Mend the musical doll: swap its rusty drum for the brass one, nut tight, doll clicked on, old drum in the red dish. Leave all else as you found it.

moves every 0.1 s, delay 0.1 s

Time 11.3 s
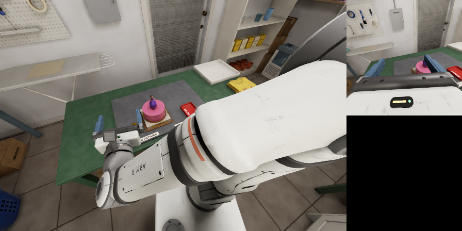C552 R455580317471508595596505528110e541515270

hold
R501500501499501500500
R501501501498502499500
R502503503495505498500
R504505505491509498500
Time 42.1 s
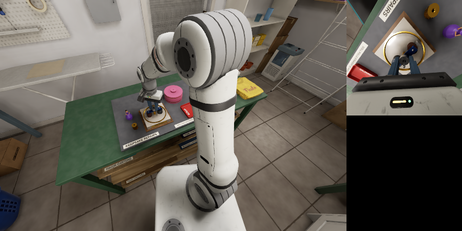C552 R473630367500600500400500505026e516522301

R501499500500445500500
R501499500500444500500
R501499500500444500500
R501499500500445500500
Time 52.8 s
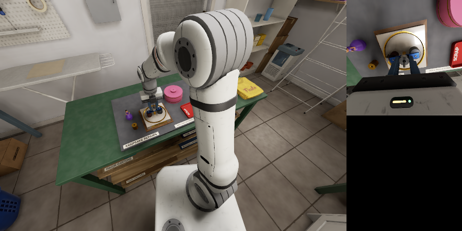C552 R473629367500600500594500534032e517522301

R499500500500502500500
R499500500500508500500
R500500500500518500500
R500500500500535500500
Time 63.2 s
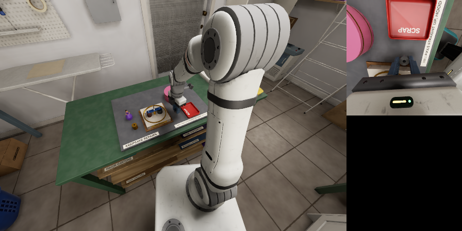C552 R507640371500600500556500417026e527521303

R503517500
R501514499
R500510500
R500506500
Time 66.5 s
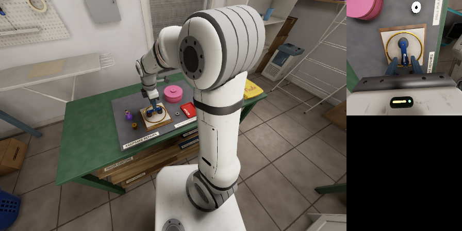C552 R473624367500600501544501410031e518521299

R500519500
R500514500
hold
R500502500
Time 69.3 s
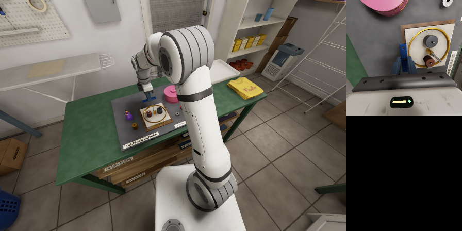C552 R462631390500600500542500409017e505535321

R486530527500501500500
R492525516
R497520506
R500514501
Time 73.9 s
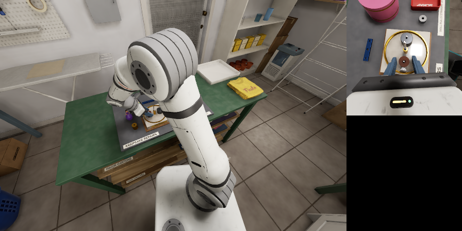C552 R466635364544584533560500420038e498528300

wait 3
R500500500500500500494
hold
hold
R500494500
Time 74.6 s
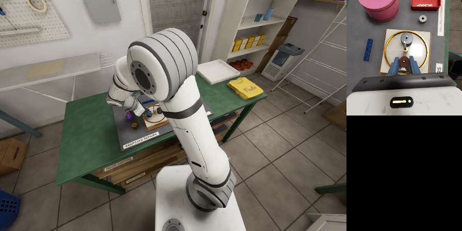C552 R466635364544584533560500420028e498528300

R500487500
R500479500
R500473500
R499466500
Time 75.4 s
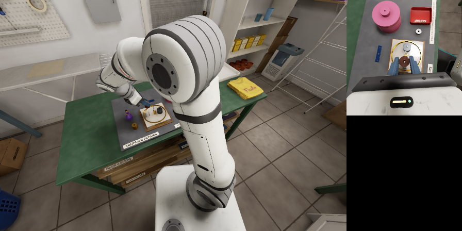C552 R468610365544584533560501420028e508522293

R530480507
R539499509500498499500
R544513511500497499500
R547520511500496500500
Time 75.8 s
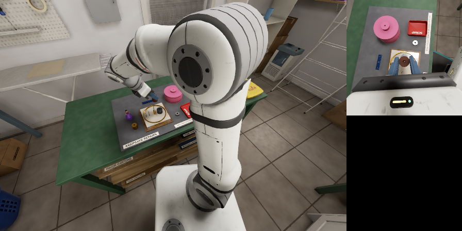C552 R483607369543583534562500422028e517519290

R547522511500497500500
R547523511500497500500
R546524511500497500500
R546523510500497500500
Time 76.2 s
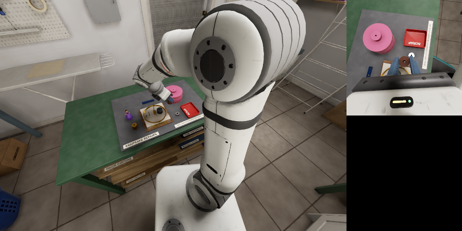C552 R503617373541584536566500425028e524517289

R546523510500497500500
R546523511500497500500
R545524511500497500500
R538525509
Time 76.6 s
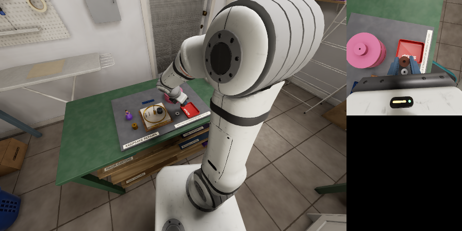C552 R522627378539584538569500428028e527517292

R528526506501499499500
R515524504501499499500
R505521501
R500516500
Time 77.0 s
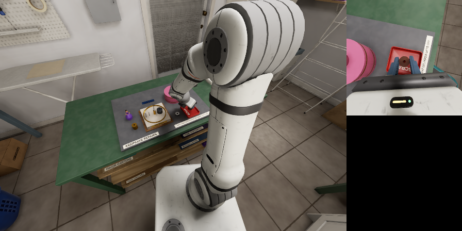C552 R530637380539583539570500429028e527519299

R499513499
R500507499
R500502500500500501500
hold
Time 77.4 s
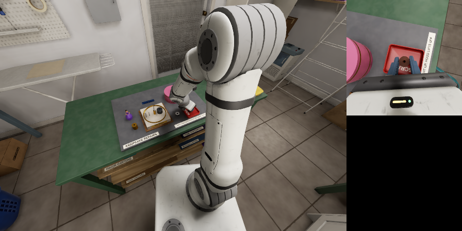C552 R530641380539583539570500429028e526520302

hold
R500500500500500500512
hold
R500500500
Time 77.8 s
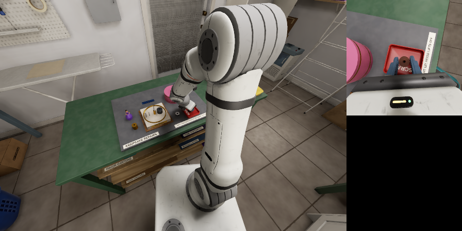C552 R530641380539584539570501429040e526520301

hold
R499499500
R497494498
R493489494
R483482487
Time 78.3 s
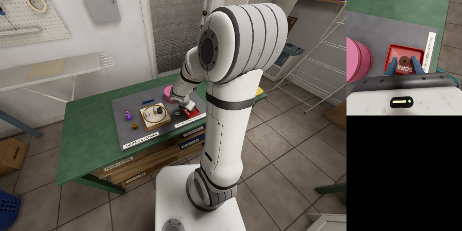C552 R529639379539584539570501429040e527519299

R473479482500499500507
R466484481500492500500
R463492483500486500500
R457497482500483500500
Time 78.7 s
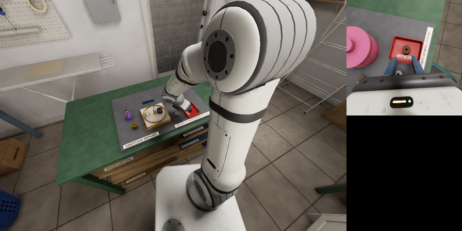C552 R517633372536583542575501434046e526517290

R451499479500483500500
R448499477500483500500
R447499477499483500500
R447499477499483500500
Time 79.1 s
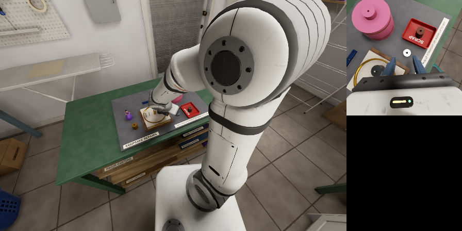C552 R497632363525583550589500454047e524517285

R447499477499483501500
R447499476500483501500
R447499476500483501500
R447499477500483500500
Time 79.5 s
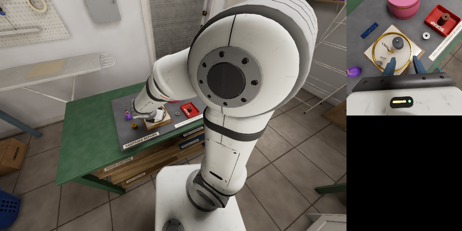C552 R475631353513583554597500477047e519517282

R447499477499483500500
R450499478499484501500
R455499480500486501500
R467499486500489501500
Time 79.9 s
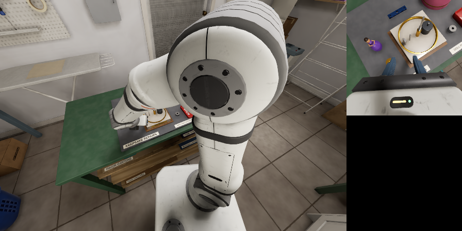C552 R453630343500583555600500501047e513518281

R479500491500493500500
R490500496
hold
hold
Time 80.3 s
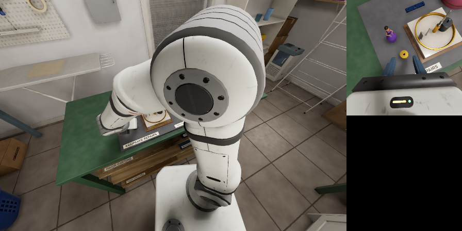C552 R446630340495583555600500509047e511519281

hold
hold
R500504502500499500494
R500509505
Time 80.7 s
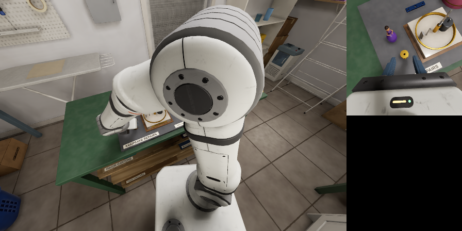C552 R446631340495583555600500509047e511519281

R500516510499500500500
R500520513
R499519512500500500500
R499515509
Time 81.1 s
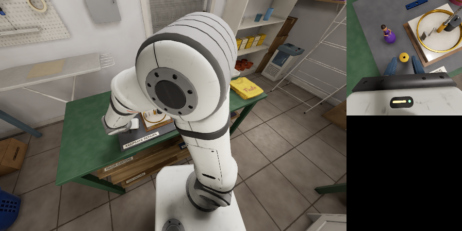C552 R445638345495584555600500509041e505521285

R499511507
R500508506
R500505503
hold
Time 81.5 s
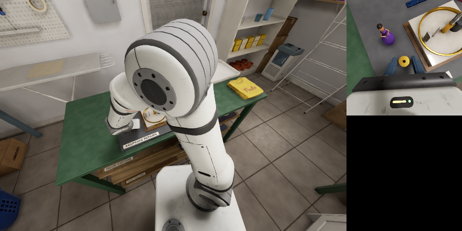C552 R445642347495583555600500510041e502523287

hold
hold
R500499500500500500483
hold
hold
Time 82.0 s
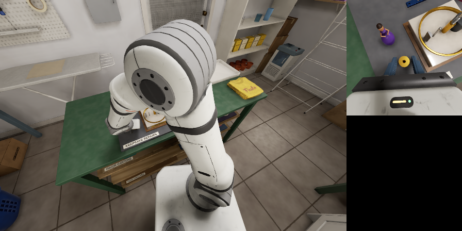C552 R445642347495583555600500510031e502523287

hold
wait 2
R500497500500500500494
R500490501
R503479503
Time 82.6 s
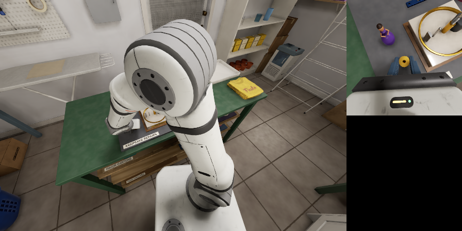C552 R445641347495583555600500510028e503522287

R507468507
R510468510500504500500
R509479509500512500500
R509489507500518500500
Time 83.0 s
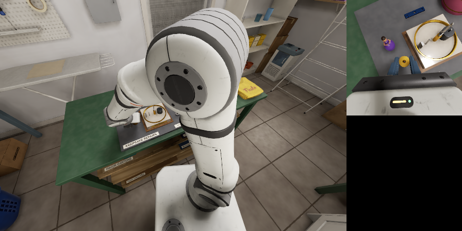C552 R448630350497584555600500505028e510519284

R509492507500520500500
R511492508501520500500
R512492509501520499500
R513492510500519499500
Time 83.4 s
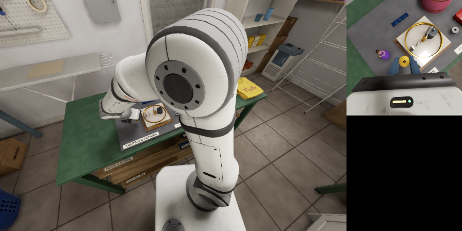C552 R452626353512583554597501477028e508520286

R514492511500519500500
R514492511500519500500
R514492511500520500500
R513492511500519500500
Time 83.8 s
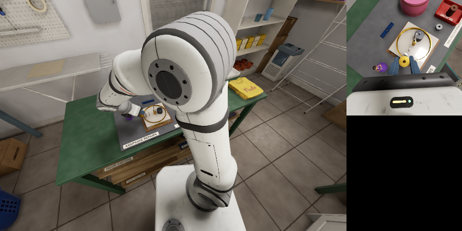C552 R458623358527584548587500451028e507521289

R514492511500519500500
R512493509500519499500
R510495507501519499500
R508499505501515500500
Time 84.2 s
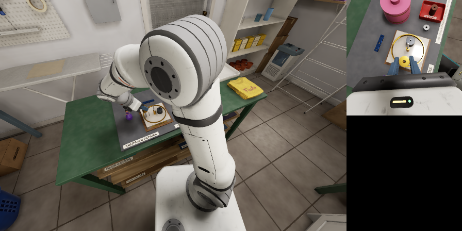C552 R463620362539584538570500428028e504523294

R508502506500510500500
R507507505500505500500
R503512504500502500500
R501511501
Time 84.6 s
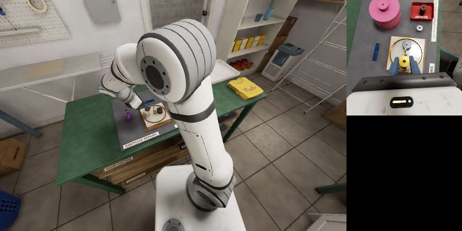C552 R466622364544583533560500420028e503525296

hold
hold
hold
R500501500
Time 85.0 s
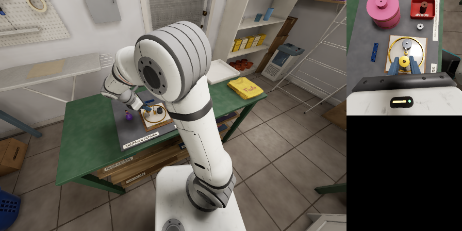C552 R466624364544583533560500420028e502525297

R500504500
R500506499
R500506499
R500505499
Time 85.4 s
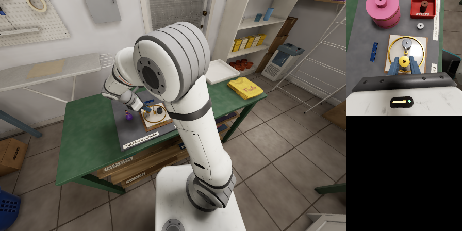C552 R466626364544583533560500420028e501525297

R500505500
R500505500
R501506500
R501506500
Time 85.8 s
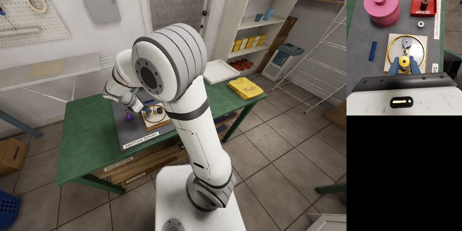C552 R466628364544583533560500420028e500526298

R500506500
R500506500
R500506500
R500505500
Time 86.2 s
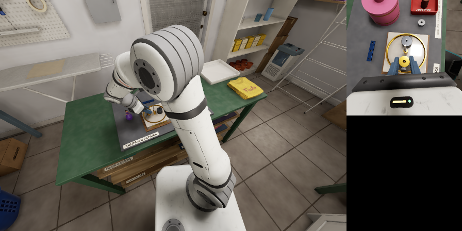C552 R466631364544583533560500420028e499527299

R500505500
R500505500
R500505500
R500506499
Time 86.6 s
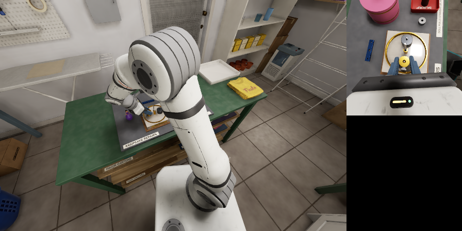C552 R466633364544583533560500420028e498527300

R500506499
R500505500
R501503500
hold
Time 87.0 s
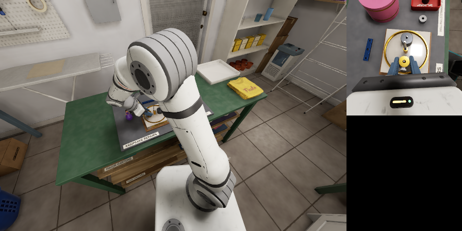C552 R466635364544583533560500420028e497528301

hold
R500501500500500500511
R500500500
hold
R500498499
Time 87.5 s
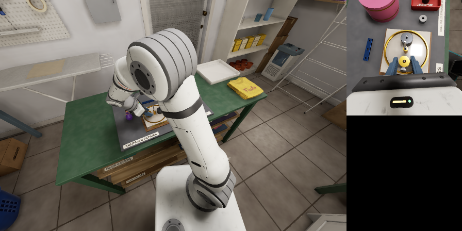C552 R466635364544583533560500420039e498528300

R498494498
R494489497
R489481499
R486477502
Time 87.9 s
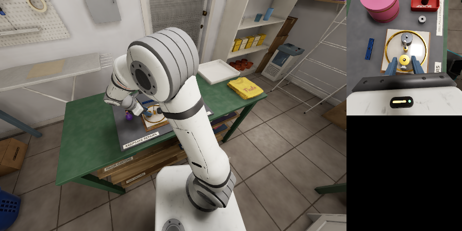C552 R464631363544583533560500420039e498527299

R487482507497502503500
R490491513495503507500
R494500521493505511500
R496505527492506513500
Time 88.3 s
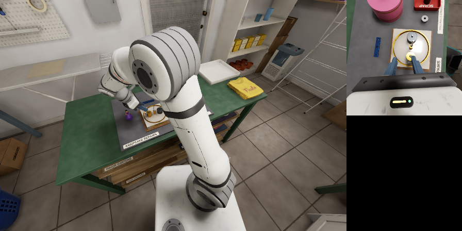C552 R460626368538589526556500417039e499528302

R496510534491507514500
R496513539491507515500
R497514541492506515500
R498513541492506515500
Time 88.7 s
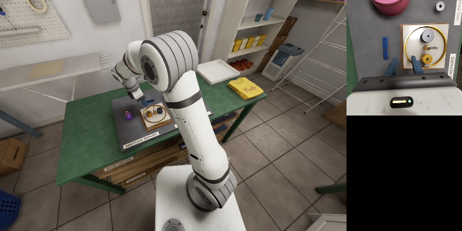C552 R458631384520597511548500412039e500533314

R497511539493506514500
R497510535495505513500
R498507525497504510500
R499504515498503506500
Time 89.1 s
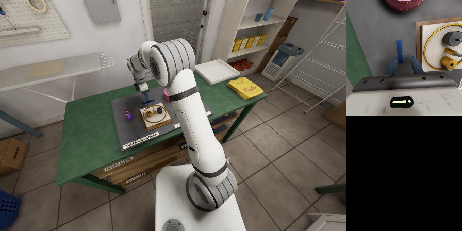C552 R457635398502600501541500409039e501540326

R499501506499501503500
hold
hold
hold
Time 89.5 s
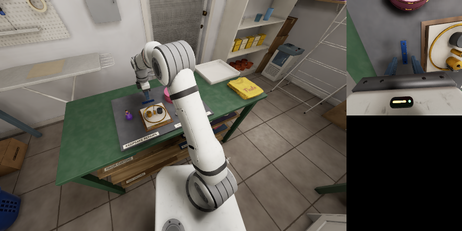C552 R457635400500600500541500409039e502541327

hold
R500507500500500500492
R500514500
R500520500
R500521500500499499500
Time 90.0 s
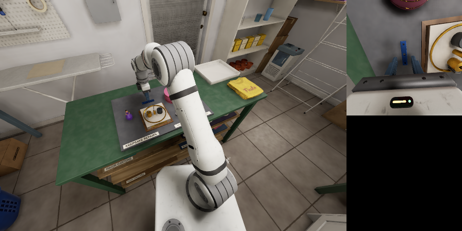C552 R457639400500600500541500409031e501542328

R501519499
R500515500500500500500
R501507500
hold
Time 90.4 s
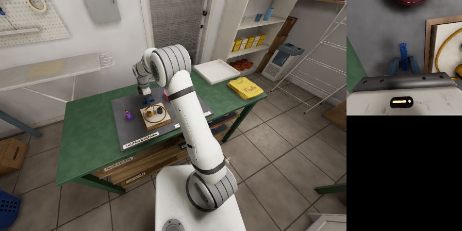C552 R457647400500600500541500409031e500544330

hold
hold
R500500500500500500483
hold
hold
